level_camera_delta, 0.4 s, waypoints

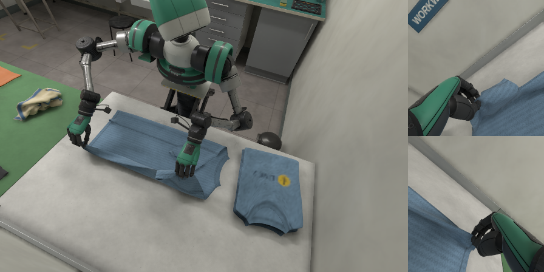R -507 794 500, -9 97 -24, -33 -25 -91, 0, tips 17 47 121, 20 62 126, 4 58 125, -13 53 121, -28 55 109. L -37 714 334, -9 97 -24, 34 26 90, 0, tips 16 -46 121, 21 -60 125, 3 -59 125, -13 -54 122, -28 -56 109. Base. Camera 856, 6 81 58, 100 -7 0

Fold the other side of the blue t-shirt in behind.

R501500502499500500500t502522488i500479492m501491496r500500500l500500500 L502499507500500501500t503477487i499519492m501508497r500500500l500500500 B500500500
